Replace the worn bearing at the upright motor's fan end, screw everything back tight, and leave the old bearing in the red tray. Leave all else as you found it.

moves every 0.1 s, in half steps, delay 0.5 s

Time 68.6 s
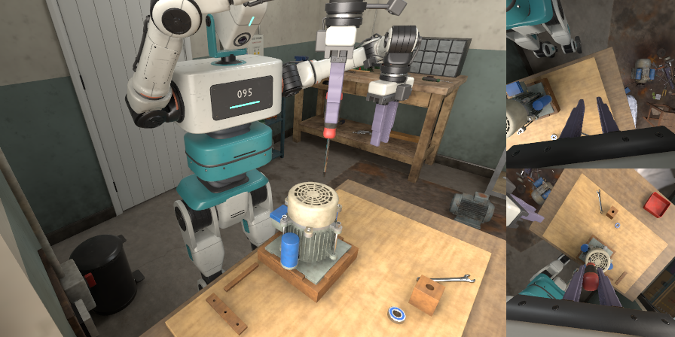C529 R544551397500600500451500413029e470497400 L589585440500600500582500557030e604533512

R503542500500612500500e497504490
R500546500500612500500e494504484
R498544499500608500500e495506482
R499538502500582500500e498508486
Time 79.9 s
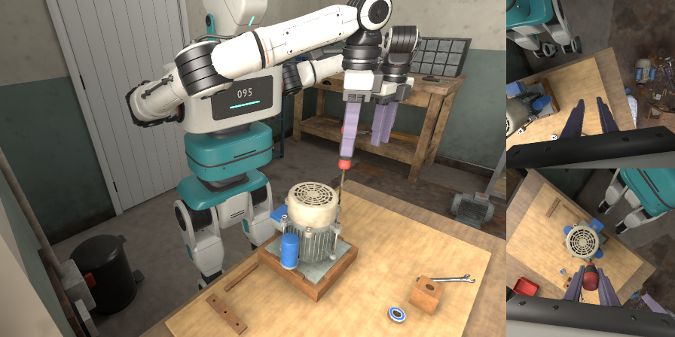C529 R551569395500600500539500592029e479521385 L589585440500600500582500557030e604533512

R502498501500604500500
R503500500501604498500
R503500500501602498500e494482508
R501498498500602500500
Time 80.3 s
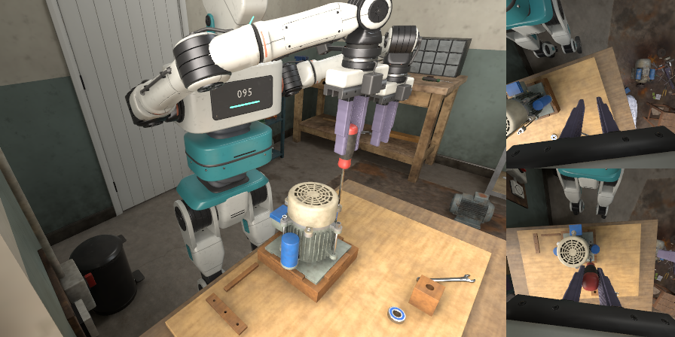C529 R551569396500600500592500538029e479519386 L589585440500600500582500557030e604533512

R501498498500604500500
R501500498500604500500
R501500498500604500500
R500500500500604500500
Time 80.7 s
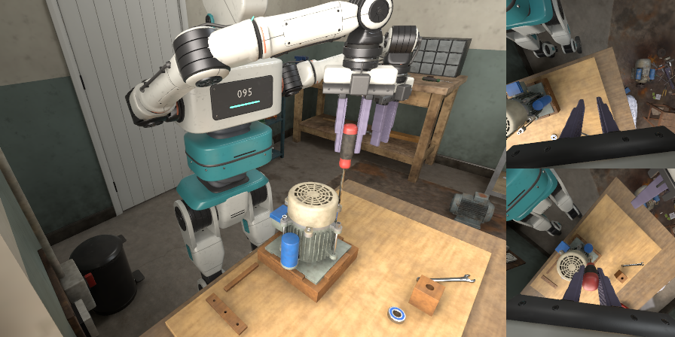C529 R552569396500600501592500461029e478516387 L589585440500600500582500557030e604533512

R500498500498602499500
R501500498500602500500
R501500498500604500500e500482514
R498500499500604500500
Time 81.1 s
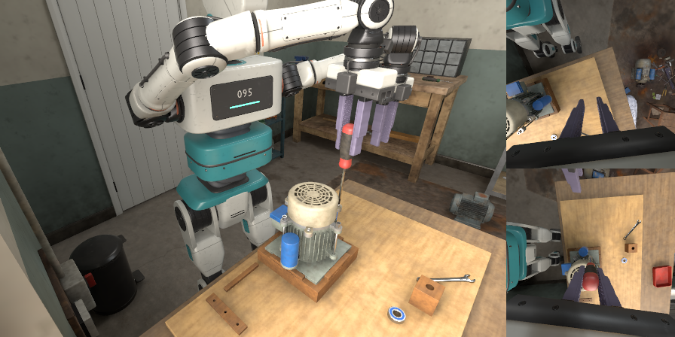C529 R552569395500600500536500407029e478513389 L589585440500600500582500557030e604533512

R498498499500602500500
R500498497500602500500
R498500499500604500500
R498500499500604500500
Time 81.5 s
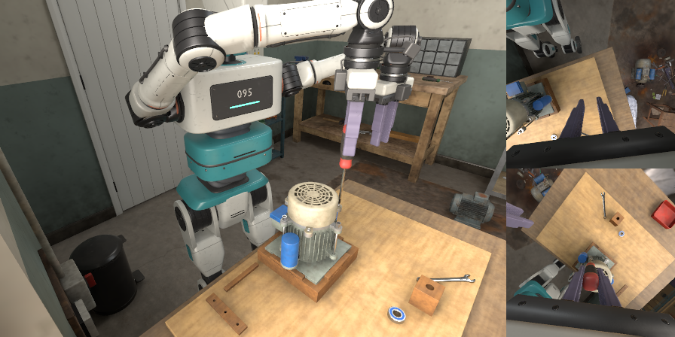C529 R552569395500600500459500409029e477510392 L589585440500600500582500557030e604533512

R497500500500602500500e498480520
R497500500500596500500
R499506502500560500500
R500510500500520500500
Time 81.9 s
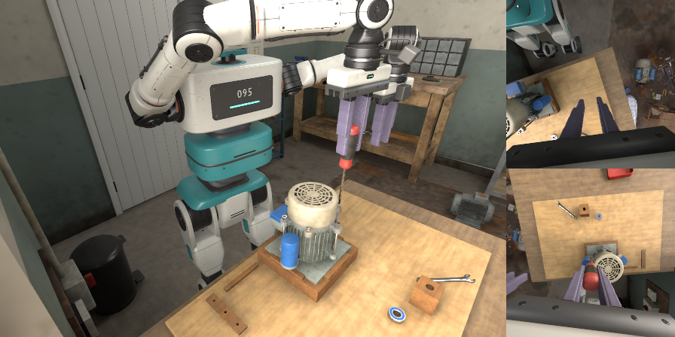C529 R552569395500600500406500465029e477507394 L589585440500600500582500557030e604533512

R501508498
R501502498500492500500
R501502498500456500500
R503502500500416500500
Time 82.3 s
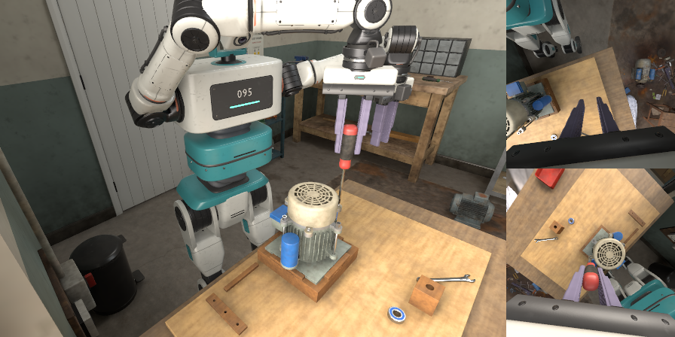C529 R551569395500600500404500529029e476504397 L589585440500600500582500557030e604533512

R503502500500400500500
R502502501500396500500
R500502500501396498500
R500502500501396498500
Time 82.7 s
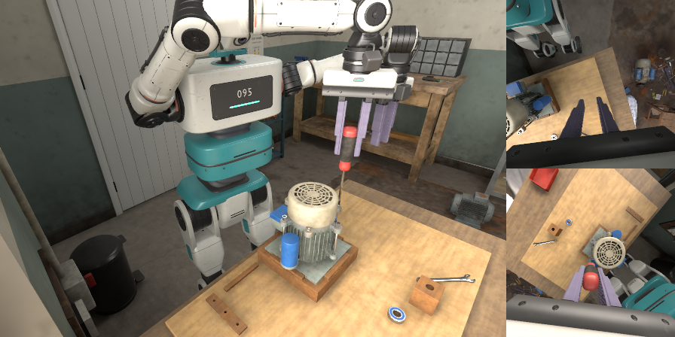C529 R551570395500600500401500516029e476505397 L589585440500600500582500557030e604533512

R502502501500396500500e502512490
R502502501500396500500
R502502501500396500500
R502502501500396500500
